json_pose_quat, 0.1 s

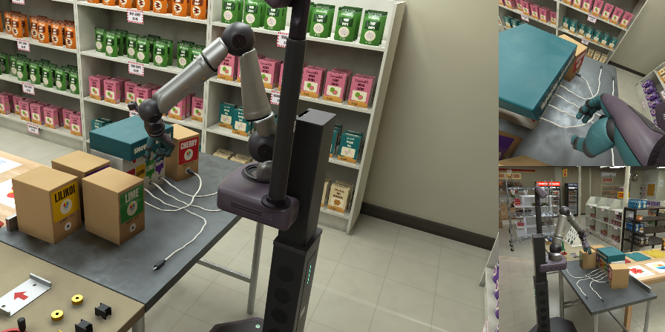R 443 101 235, 29 12 -95, -10 -98 -16, 31, tips 15 24 124, 24 70 126, 6 70 126, -10 41 66, -22 39 59. Base. Camera -471 1263 885, 38 -83 -41, -89 -45 9
{"arm": {"position": [0.443, 0.101, 0.235], "rotation": [0.070, -0.985, 0.062, -0.143], "gripper": 0.031, "thumb": [0.015, 0.024, 0.124], "index": [0.024, 0.070, 0.126], "middle": [0.006, 0.070, 0.126], "ring": [-0.010, 0.041, 0.066], "little": [-0.022, 0.039, 0.059]}, "base": [0.000, 0.000, 0.000]}

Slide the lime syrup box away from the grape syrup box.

{"arm": {"position": [0.444, 0.172, 0.263], "rotation": [0.040, -0.990, 0.045, -0.129], "thumb": [0.014, 0.023, 0.125], "middle": [0.006, 0.070, 0.125], "ring": [-0.010, 0.041, 0.065], "little": [-0.021, 0.039, 0.059]}}
